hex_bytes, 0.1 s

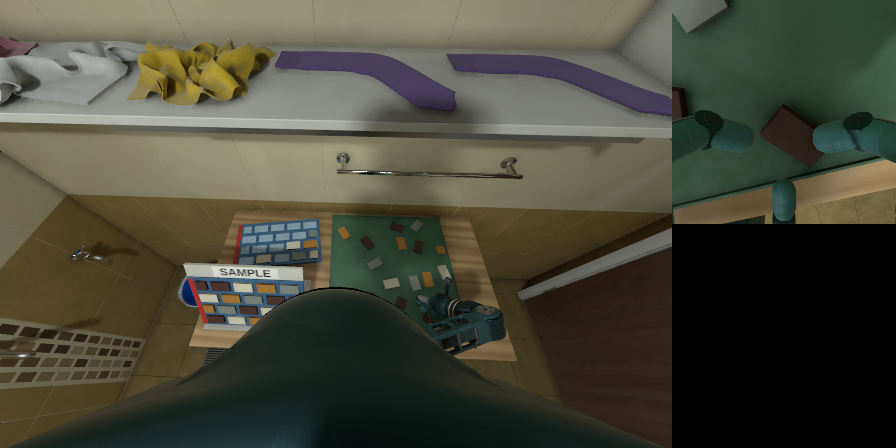R 326 823 148, 0 100 0, 65 0 -76, 47, tips 0 -32 136, 27 16 136, -28 16 137. Base. Head 0 57. Camera 863, 0 84 54, 100 0 0

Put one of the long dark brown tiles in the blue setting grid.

804809802800800800AE3800800800800800800800800800800800800800800
